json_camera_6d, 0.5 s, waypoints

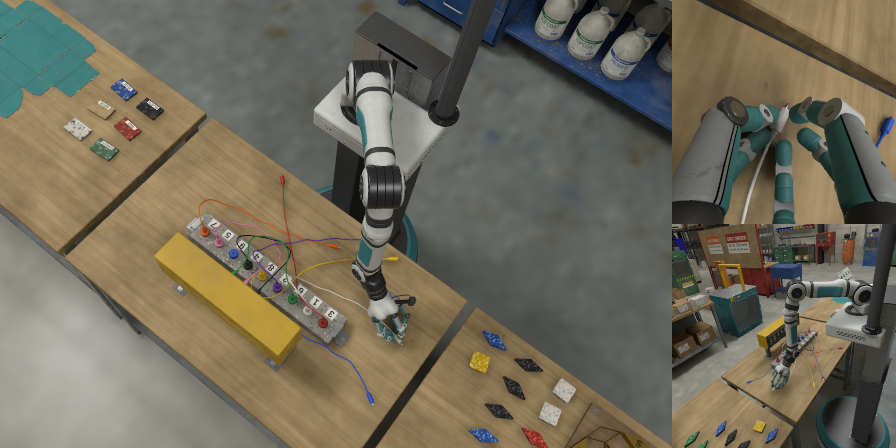R 182 332 1989, 37 82 44, -91 42 -2, 27, tips 0 -22 147, 21 -7 147, 13 18 147, -13 17 147, -21 -7 147. Base. Camera 1965, 6 -42 -90
{"arm": {"position": [0.182, 0.332, 1.989], "rotation": [0.204, 0.389, -0.898, -0.906, 0.424, -0.022], "gripper": 0.027, "thumb": [0.000, -0.022, 0.147], "index": [0.021, -0.007, 0.147], "middle": [0.013, 0.018, 0.147], "ring": [-0.013, 0.017, 0.147], "little": [-0.021, -0.007, 0.147]}, "base": [0.000, 0.000, 0.000]}

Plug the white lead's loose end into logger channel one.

{"arm": {"position": [0.182, 0.341, 1.999], "rotation": [0.202, 0.388, -0.899, -0.904, 0.428, -0.019], "gripper": 0.025, "thumb": [0.000, -0.020, 0.147], "index": [0.019, -0.006, 0.147], "middle": [0.012, 0.016, 0.147], "ring": [-0.012, 0.016, 0.147], "little": [-0.018, -0.006, 0.147]}, "base": [0.000, 0.000, 0.000]}
